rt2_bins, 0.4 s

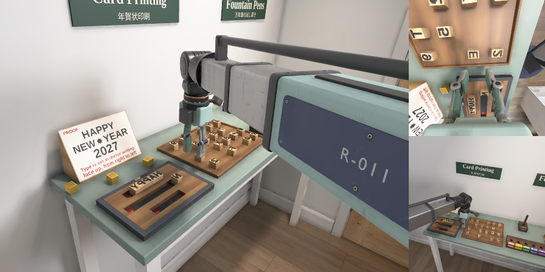R 228 -657 62, 0 0 -100, -71 70 0, 36. Base. Camera 294 6 434, -12 -89 -44, -99 11 5

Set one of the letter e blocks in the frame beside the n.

0 122 119 121 128 128 128 159 128 128 128
